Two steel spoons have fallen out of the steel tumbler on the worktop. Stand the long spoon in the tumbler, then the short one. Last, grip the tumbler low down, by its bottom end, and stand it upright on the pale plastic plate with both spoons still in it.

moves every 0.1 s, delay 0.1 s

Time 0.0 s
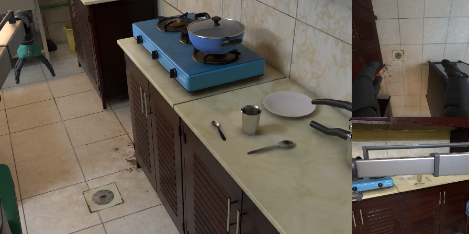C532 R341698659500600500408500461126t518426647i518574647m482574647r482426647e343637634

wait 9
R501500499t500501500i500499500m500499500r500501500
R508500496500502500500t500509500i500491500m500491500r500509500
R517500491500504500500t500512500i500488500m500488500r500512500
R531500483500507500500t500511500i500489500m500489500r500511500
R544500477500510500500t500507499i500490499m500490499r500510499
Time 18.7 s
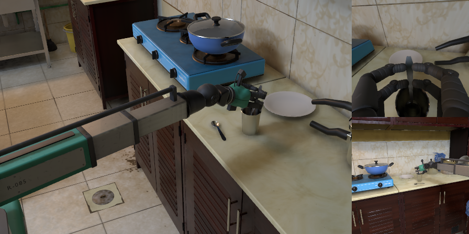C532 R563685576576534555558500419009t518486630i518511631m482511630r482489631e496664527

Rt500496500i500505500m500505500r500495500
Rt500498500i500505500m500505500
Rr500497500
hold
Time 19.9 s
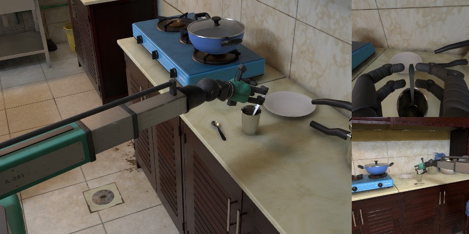C532 R563678576576534555558500419019t518482630i518517631m482517630r482483631e495656527

R500487500e500486500
R500495500
hold
hold
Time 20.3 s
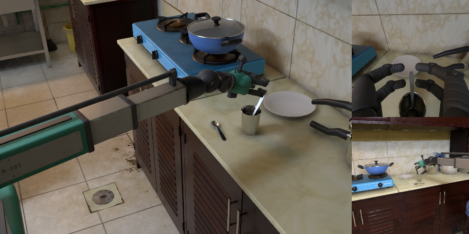C532 R563673576576534555558500419019t518482630i518517631m482517630r482483631e496652527

hold
R497502499495498498500t500499500i500502500m500503500r500498500
R492505498489495495500t500495500i500506500m500506500r500494500
R486509498480490490500m500506500
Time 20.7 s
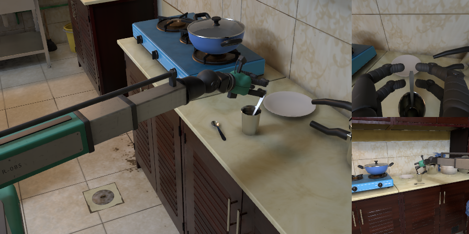C532 R562674575576535555560494420021t518482630i518518631m482518630r482482631e494652527

R481513497472485486500
R478515496468481484500
R477516496466479483500
R478517496465478483500
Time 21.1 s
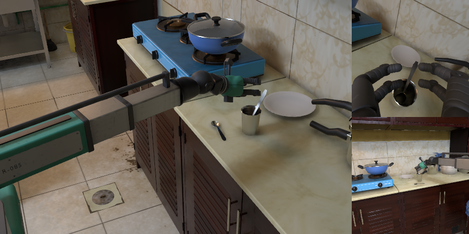C532 R554679574571543555570457443030t518477630i518523631m482523630r482477631e490652526

R479517496465477483500
R481516496467476484500
R482516496467475485500
R483517496468473485500
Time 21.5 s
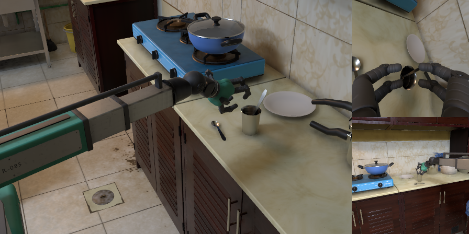C532 R543687573564557552563422509030t518477630i518523631m482523630r482477631e484652526

R484517496469472485500
R486516496469472486500
R487516496470471487500
R488516496471469489500
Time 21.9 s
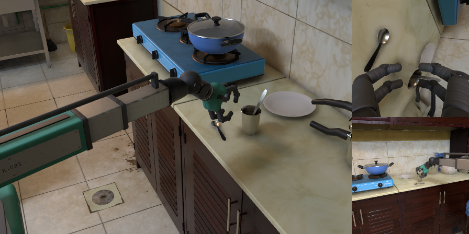C532 R536695571556569547530431566030t518477630i518523631m482523630r482477631e482652527

R489516497471468490500
R491515497472468491500
R492515497473467492500
R494515496475466494500
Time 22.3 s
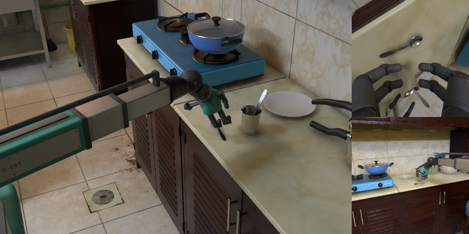C532 R532701569546579540488461591030t518477630i518523631m482523630r482477631e484652529

R495514496476465495500
R497513496476464496500
R498512497477463498500
R499511498479463501500
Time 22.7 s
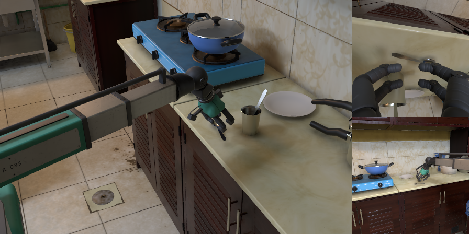C532 R529707567534590529439498579030t518477630i518523631m482523630r482477631e489652534

R500510497480463502500
R502509497482462504500
R503507497484462506500
R504505498486464507500
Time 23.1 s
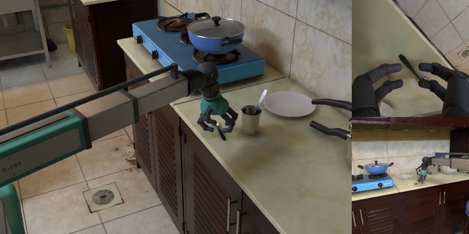C532 R529712565515598513403512523030t518477630i518523631m482523630r482477631e501652542

R504503498488467507500
R504501498491476506500
R503500498495485505500
R501500499498493503500
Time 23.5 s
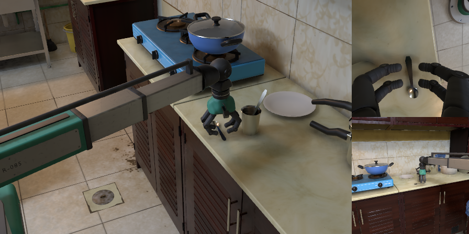C532 R530713564501600501402502479030t518477630i518523631m482523630r482477631e510652548

hold
R500500500500500500500
hold
R500501500
R500505501e499505500
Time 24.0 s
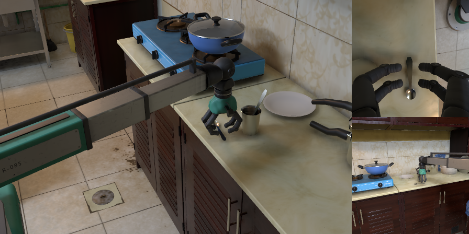C532 R530713564500600500403500475030t518477630i518523631m482523630r482477631e511652548

R500512501e499512501
R500516500e499516500
R500513500e499513500
R500506500e500506500
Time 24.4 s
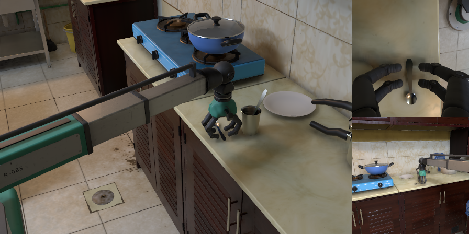C532 R530719564500600500403500476030t518477630i518523631m482523630r482477631e510658548

hold
hold
Rt500505500i500496500m500496500r500504500
Rt500506500i500495500m500495500r500505500
Rr500505500
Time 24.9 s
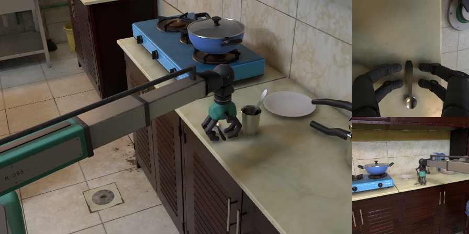C532 R530719564500600500403500476026t518480630i518521630m482521630r482479630e510658548

Ri500495500m500495500r500505500
Rt500502500i500495500m500495500r500505500
Ri500495500m500495500r500505500
Rt500503500i500495500m500495500r500505500
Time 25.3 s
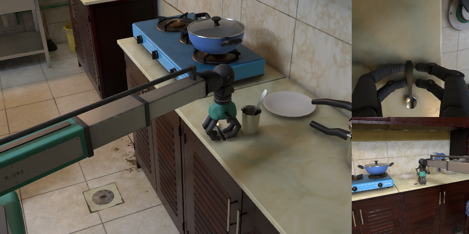C532 R530719564500600500403500476016t518484630i518515630m482516630r482485630e510658548

Rt500503500i500495500m500495500r500505500
Rt500504500i500495500m500495500r500505500
Rt500499500i500499500m500499500r500501500
Rt500501499i500497498m500497498r500503498
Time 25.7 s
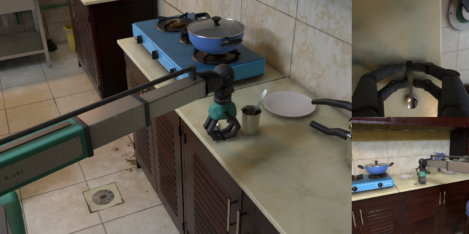C532 R530719564500600500403500476010t518486630i518512631m482511631r482488631e510658548

Rt500502498i500495497m500495497r500505497
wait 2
R500498500t500503499r500506497
R500491500t500503498i500494497m500495497e500491500
R500483500t500504498i500493496m500494496r500507496e500483500
R500477500e500479500
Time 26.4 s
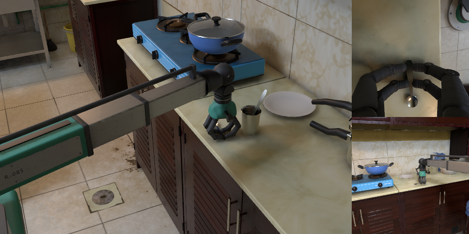C532 R530718564500600500403500476009t518486630i518511630m482510630r482490630e510656548

R500476500e500478500
R500480500m500494497e500480500
R500487500e500487500
hold
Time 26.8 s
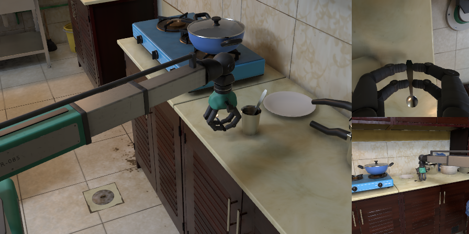C532 R530708564500600500403500476009t518486630i518511630m482510630r482490630e510647548

hold
hold
hold
R500500502501504498500
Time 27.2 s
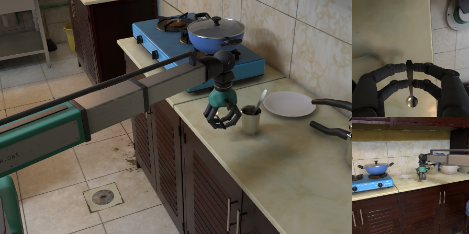C532 R530707564500600500403500476009t518486630i518511630m482510630r482490630e510646548

R499500504503510496500
R498499507506518494500
R499498509509526493500
R499496510512530493500
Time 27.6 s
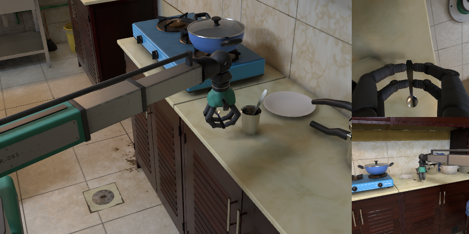C532 R530707566506600505401506491009t518486630i518511630m482510630r482490630e507646547

R499495511514532493500
R500493510515533495500
R501492509517532497500
R503491507518532499500
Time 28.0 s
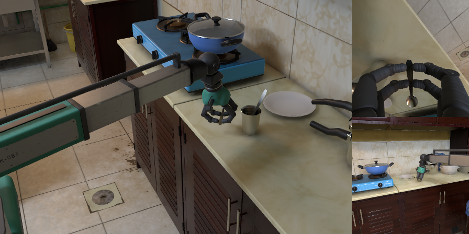C532 R530704572523595519412512546009t518486630i518511630m482510630r482490630e496646543

R503490506519532500500
R504489506519532501500
R504489505520531503500
R505488505522530504500
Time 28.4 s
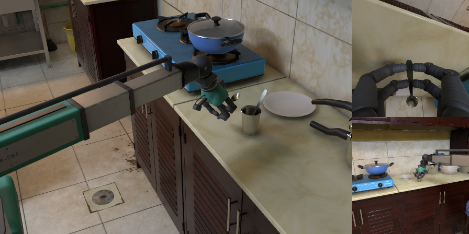C532 R532700575536588531445493583009t518486630i518511630m482510630r482490630e491646539

R506487503523530505500
R506487502523529506500
R507486502524529507500
R507486502525528508500
